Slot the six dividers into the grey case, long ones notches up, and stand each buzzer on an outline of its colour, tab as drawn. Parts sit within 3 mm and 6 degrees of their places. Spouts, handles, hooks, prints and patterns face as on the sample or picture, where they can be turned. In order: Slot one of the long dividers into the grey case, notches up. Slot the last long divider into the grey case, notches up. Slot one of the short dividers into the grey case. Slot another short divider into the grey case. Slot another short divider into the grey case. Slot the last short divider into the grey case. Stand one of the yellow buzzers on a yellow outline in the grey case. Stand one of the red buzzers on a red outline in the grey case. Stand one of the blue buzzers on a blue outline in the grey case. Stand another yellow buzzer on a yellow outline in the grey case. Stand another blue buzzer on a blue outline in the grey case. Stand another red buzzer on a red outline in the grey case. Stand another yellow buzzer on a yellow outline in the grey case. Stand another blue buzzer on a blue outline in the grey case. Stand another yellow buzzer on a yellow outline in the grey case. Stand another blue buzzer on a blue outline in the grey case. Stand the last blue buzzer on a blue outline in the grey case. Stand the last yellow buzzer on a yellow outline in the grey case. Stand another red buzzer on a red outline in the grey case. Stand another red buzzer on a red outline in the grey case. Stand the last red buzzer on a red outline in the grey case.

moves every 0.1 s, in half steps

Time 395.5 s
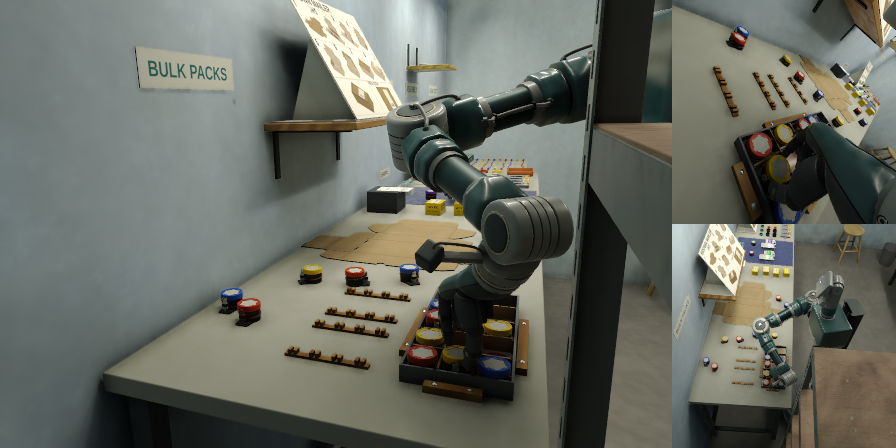C513 R539583406499600502477498597025t515519624i515573625m507545563r490542556l478542551e533515457

Ri500502500
R503498501t500497500i500503500
R503490501t500497500i500504500
R499478503m500499504r500500503l501498502
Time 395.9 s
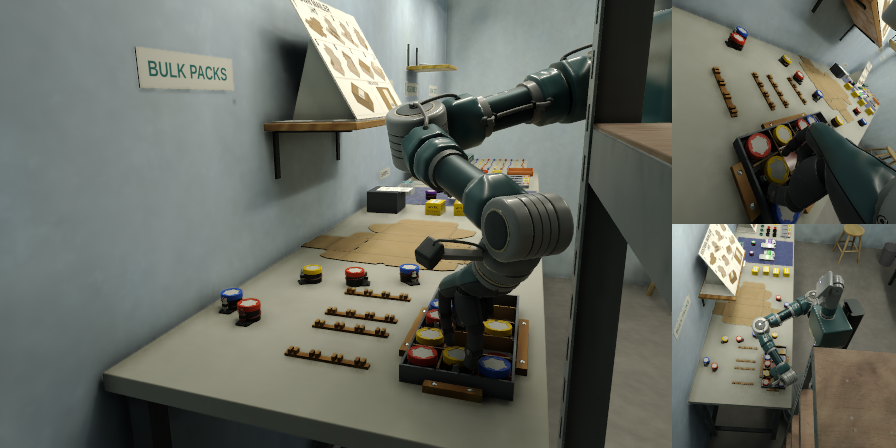C513 R539582406499600502477498597029t515517624i515576625m507545563r490542556l478542551e533515457

R486460508m500498507r500499504l500499502e492466510
R470448520501502502500m500499509r500497504l501498506e487448525
R442458542499500503500r500500504l500499505e488456551
R416478562m499501504r500500504l500499503
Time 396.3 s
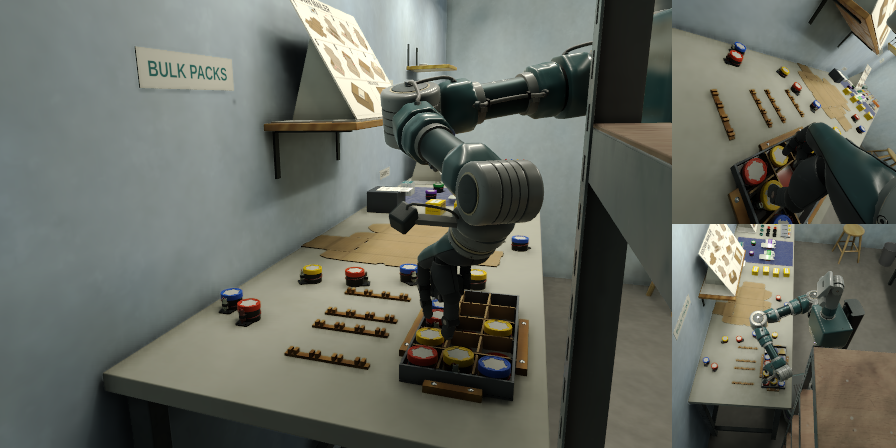C513 R530573412498600502477498597030t515516624i514578625m507543572r490541561l478540557e531506462

R398492577499500503500m499500502r500500504l500500502e494448569
R391496580500500504500m500500502r500499503l500500502e497428561
R391498580500498504500r500500502e500444557
R391498580500498504500r500500502
